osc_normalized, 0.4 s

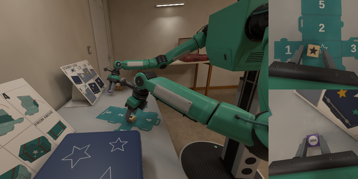R 828 -116 40, 28 41 -87, 82 -57 -1, 33. L 621 231 40, 39 -21 -90, -46 -89 1, 54. Base. Camera 531 742 357, 12 -93 -34, -99 -11 -6

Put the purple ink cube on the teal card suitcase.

[-0.221, 0.235, 0.207, -0.003, -0.004, 0.029, 0.63, 0.072, 0.311, 0.143, 0.035, 0.165, 0.135, -0.38, 0.000, 0.000, 0.000]
